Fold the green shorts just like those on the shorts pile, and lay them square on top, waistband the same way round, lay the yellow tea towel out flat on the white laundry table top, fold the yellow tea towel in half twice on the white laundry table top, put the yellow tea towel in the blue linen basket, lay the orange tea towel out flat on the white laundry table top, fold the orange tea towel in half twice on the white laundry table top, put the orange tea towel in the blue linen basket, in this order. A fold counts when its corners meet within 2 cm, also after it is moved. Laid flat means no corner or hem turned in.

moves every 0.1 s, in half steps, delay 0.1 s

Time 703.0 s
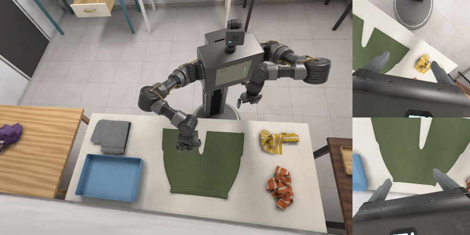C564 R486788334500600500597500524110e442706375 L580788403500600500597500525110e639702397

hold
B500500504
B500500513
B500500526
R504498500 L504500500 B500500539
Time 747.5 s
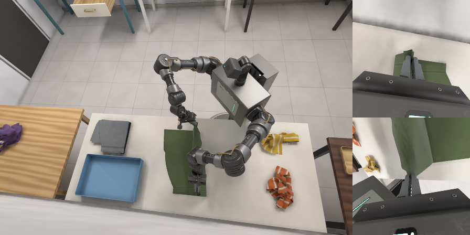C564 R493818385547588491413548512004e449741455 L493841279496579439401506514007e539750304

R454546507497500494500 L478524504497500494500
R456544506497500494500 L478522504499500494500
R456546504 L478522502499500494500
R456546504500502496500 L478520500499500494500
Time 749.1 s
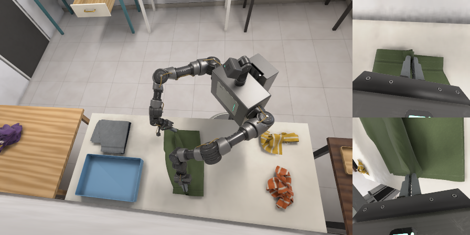C564 R455856389560579488421561510004e441768452 L473859281512576436404526513007e515773325

R488512501
L500502500
R500498500
R500498500500502498500
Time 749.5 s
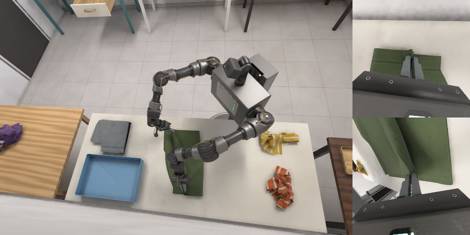C564 R452858389560579488421561510004e441770451 L472860281513576436405527513007e513775326

hold
hold
hold
hold
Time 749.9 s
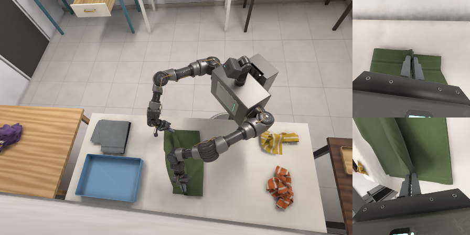C564 R452858389560579487422561511004e441770451 L472860281513576436405527513007e514775326

R496502502 L496500502500500498500
R492506505 L492504503
R487510507 L488506505498500496500
R483512510 L486506505497500494500
R481514510 L484508506499502494500
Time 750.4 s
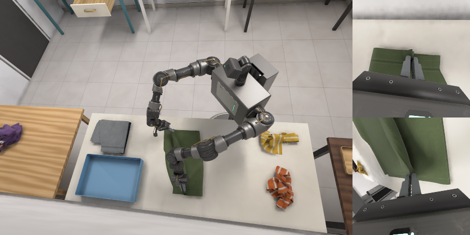C564 R450859390560579487422562511004e440771451 L470861282515575436405530513007e511779331

R481514510502500498500 L484508504500502496500
R483514510 L484508506500500496500
R483512510 L486508505498500496500
R485510508 L488506505498500496500
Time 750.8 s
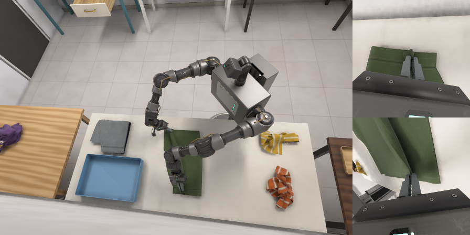C564 R446862392561578488423562511004e441773450 L467862283517575436407533513007e508785337

R489508507 L490504503
hold
L500502500
hold
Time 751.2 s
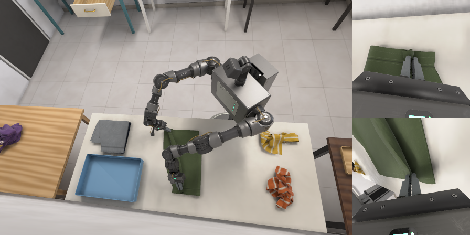C564 R444863393561578488423562511004e441774449 L465863283518574435407534513007e507789340

hold
R500498500500500500510 L500498498500500500505
R500494500500500500524 L500496496500500500522
R500488502500500502500 L500492498
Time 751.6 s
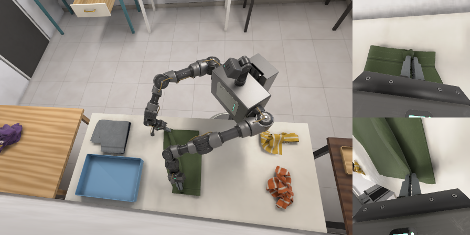C564 R444863393561578488422562511012e441774450 L465863283518574435407534513011e507789340

R500484500500500502521 L500490498502500500523
R500482500 L500486500
R500482500 L500486500
R500482500500500500503 L500486500
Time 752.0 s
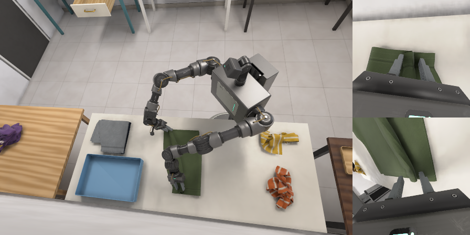C564 R444860393560579488422561512041e441771450 L465861283518574436407534513041e507787340

R498484500500500500505 L500486502500500500505
R496484500 L498484504
R494484501500500500503 L496484504500502500503
R494484501 L496484504
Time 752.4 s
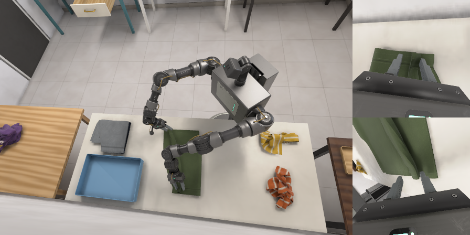C564 R443857393560579488422561512049e441769451 L465858283518574436407534513049e507784339

R494486501 L496486504
R496488500 L498488504
R496492502 L498490504
hold
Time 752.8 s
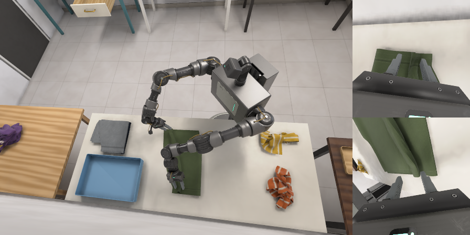C564 R442854393560579488422561512049e441767451 L464855284518574436407535514049e507782340

R500498500
hold
hold
R507500491500500502500 L503500510500498502500
R514500482501500506495 L506500521500498504495
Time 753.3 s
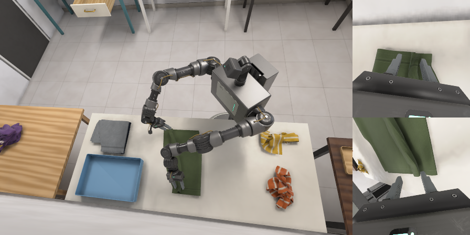C564 R443854393560579488422561512049e441767451 L464855285518574436407534514049e507781340

R523498472501498510500 L509500533502500504500
R529498465501498514491 L512500543503500506493
R532500463504500516500 L515498547503498508500
R532500463504500516494 L513500549505500508494
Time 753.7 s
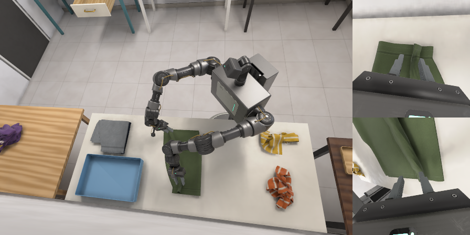C564 R448854386552585490416553512040e443765447 L467855294515576437405530513040e509774336

R532500461504500516500 L513500549505500508500e509464491
R530500461504500518494 L513500549505498508494e508462499
R530500461504500520500 L515500547505498510500e506462501
R532502463504498520491 L513500547505498510491e508464501
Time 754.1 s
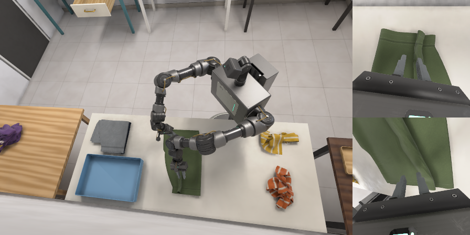C564 R455854378541591492410542513028e447762440 L469855304510579439404523514028e511767335

R530504463504498524500 L515502545507498511500e510468495
R529504467505498530491e530484459 L512504541507498513491
R520506476505500534500 L509506527510498515500
R513514487505500534497 L504510518510498517497
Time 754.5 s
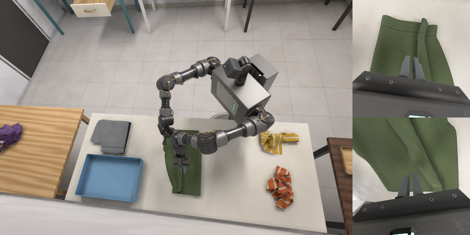C564 R460855371522597496403522513009e453758431 L472855312503582443402513514009e513762332

R503528494505500530500 L501524506510498517500
R500542498503500526495 L500538502509500513495
R500542500502500520500 L500538500509500509500
R500532500501500514500 L500526500507500507500
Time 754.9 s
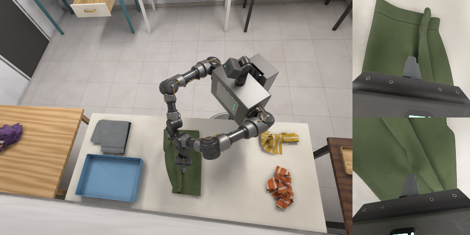C564 R461862370503600499401504514000e458759425 L472862313495586449401502514000e516764326

R500516502 L500512500
L500504502500500502500
hold
hold
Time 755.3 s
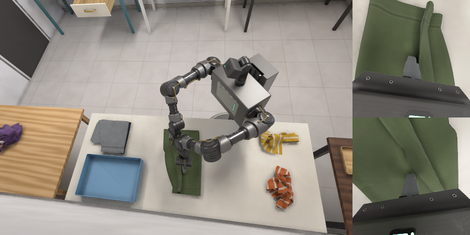C564 R461864370500600499401501514000e458760424 L472863313493586450401500513000e516765324

R494500501502500502500 L494500499
R486500501 L487500495
R476500504 L478500496500502500500
R469502507502500500500 L469500495
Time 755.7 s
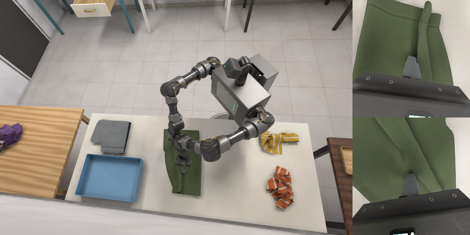C564 R458864370500600500401500514000e458761424 L469863312493586450401500514000e516766325

R465502508502500498500e487518509 L465500495
R466500505502500498500e485518512 L465500495
R467500507502500498500 L465500495
R467500507502500498500 L466500497
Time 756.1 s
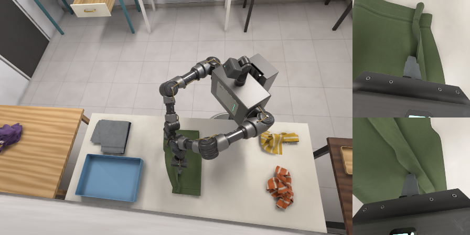C564 R451864372501600501401501514000e456763425 L462864311493586450401500514000e513768329

R467500507 L467500495
R466500505502500498500e492518505 L465498495
R468500505e492518505 L465500495
R469500507502500498500e496514500 L465500495
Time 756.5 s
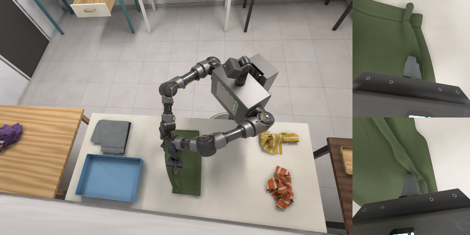C564 R444865373503600503401503514000e455766426 L455864310493586450401500514000e510772334

R467498507502500498500 L465498495e488528521
R467500507504500498500 L467498495
R466500505504500498500e501518494 L469502495
R468498505504500496500e501524492 L471498495
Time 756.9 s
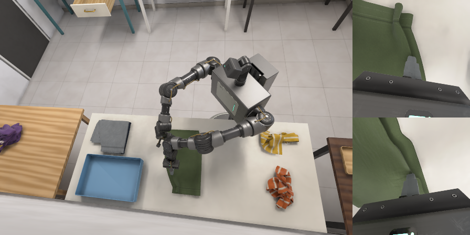C564 R437864374505600505401504514000e455769425 L448864309493586450401500514000e507778340

R472490505e503516492 L476490498e492520521
R480478504502500498500e507502491 L482478500500500500500e493510513
R486470503502500498500e507498491 L490474499
R488466501502500498500e511488489 L494470497
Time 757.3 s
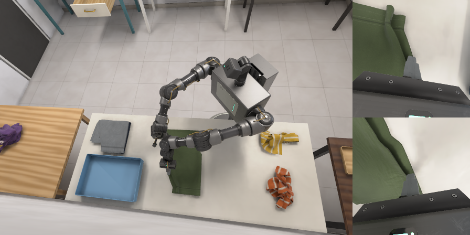C564 R432861375507600506401506514000e455770424 L444860309493587451401500514000e506780344

R490468501502500498500e511488489 L494470499
R492468503502500498500e513484489 L496470498
R496472502502500498500 L498472498
R498478500 L500480500
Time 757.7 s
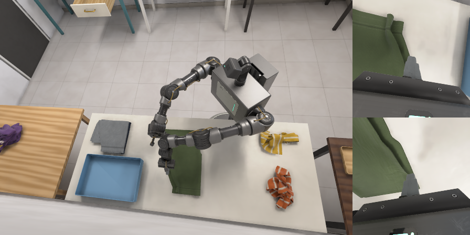C564 R430854376509599507401508514000e457767422 L443854309493587450401500514000e506777345

hold
hold
R500500500
hold
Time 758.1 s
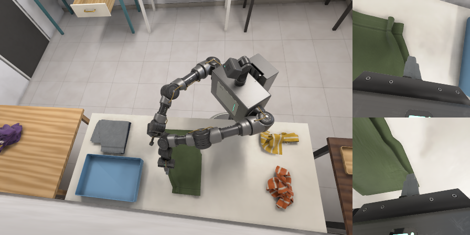C564 R430853376509599508401508514000e458766422 L443853309493587450401500514000e506776345

L502498498
R504498504 L511494491
R509496507498500500500 L522488482498500500500
R513492513496500502500 L537484470494500501500
R518490516494500505500 L549484463492500501500
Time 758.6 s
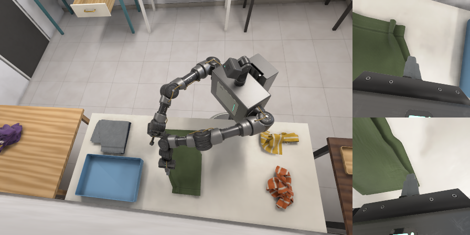C564 R431852377509599507401508514000e455764426 L446851306493586449401500514000e509771338

R522488518494500505500 L552486457494500503500
R526484520494500503500 L554490454494500503500
R528484523494500503500 L551496451492500501500
R529484525492502505500 L549500451492500499500
